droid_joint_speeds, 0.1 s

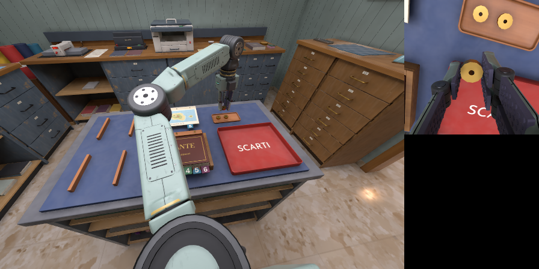R joints -18 107 82 73 75 103 -73, 774 -206 984, -2 0 -100, 25 -97 -1, 24. Torso joints 618. Base. Camera 236 -13 1350, 70 -11 -71, -16 -99 0

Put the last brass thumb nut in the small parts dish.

[0.86, -0.06, 0.16, -1.20, 0.31, 0.05, 2.43, 0.88, 0.000, 0.000, 0.000, 0.00]
